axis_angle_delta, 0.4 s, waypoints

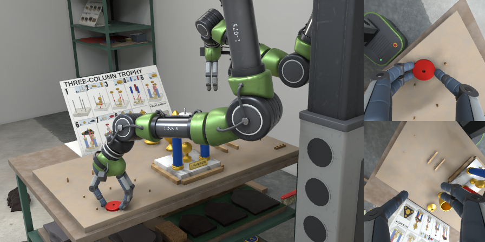R 563 -145 245, 0 0 -100, -70 71 0, 65, tips 0 -42 145, 12 41 146, -12 40 146. L 362 383 35, 0 0 -100, 72 70 0, 40, tips 0 29 146, 12 -29 147, -12 -29 147. Base. Camera -659 840 638, 78 -54 -32, -58 -82 -4

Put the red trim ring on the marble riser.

right position: 0.0 0.0 0.0; gripper: 6.5; thumb: 0.0 0.0 0.0; index: 0.0 0.0 0.0; middle: 0.0 0.1 0.0
left position: 0.1 -0.1 1.0; rotation: 0.56 -0.82 -0.06 0.1; gripper: 1.3; thumb: 0.0 -3.0 -1.2; index: 0.0 2.5 -0.9; middle: 0.0 2.5 -0.7
base: 0.0 0.0 0.0
